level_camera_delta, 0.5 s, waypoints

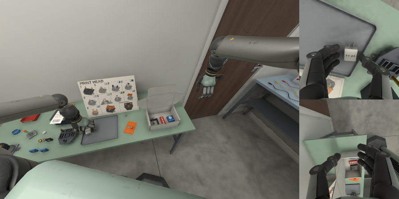R 335 457 478, 0 100 0, 19 0 -98, 44, tips 0 -32 145, 23 30 147, 0 30 147, -23 30 147. L -448 682 324, -1 100 0, -88 -1 -47, 47, tips 0 33 145, 23 -32 147, 0 -32 147, -23 -32 147. Base. Camera 721, 0 74 68, 100 0 0

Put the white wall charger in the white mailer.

R501500500500501500501t500500500i500500500m500500500r500500500 L511504506500500500502t500502500i500500500m500500500r500500500 B500500500
